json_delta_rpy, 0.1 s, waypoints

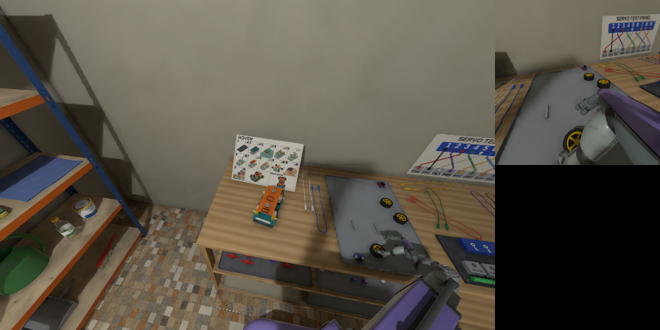R 527 -356 871, 37 55 -74, 83 -55 1, 75, tips 15 2 122, 24 93 122, 6 93 123, -8 32 78, -18 32 70. Base. Camera 39 183 1680, 75 13 -65, 17 -99 0

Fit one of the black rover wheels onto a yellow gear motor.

{"arm": {"position": {"x": -0.3, "y": -1.2, "z": -8.8}, "rotation": {"roll": 0.2, "pitch": 0.3, "yaw": -0.6}, "thumb": {"thumb_x": 0.0, "thumb_y": 0.2, "thumb_z": -0.1}, "index": {"index_x": 0.0, "index_y": 0.2, "index_z": -0.1}, "middle": {"middle_x": 0.0, "middle_y": -0.1, "middle_z": 0.1}, "ring": {"ring_x": 0.0, "ring_y": -0.1, "ring_z": -0.3}, "little": {"little_x": 0.5, "little_y": -0.4, "little_z": -0.2}}, "base": {"forward": -0.7, "left": 0.6, "turn_left": 0.0}}
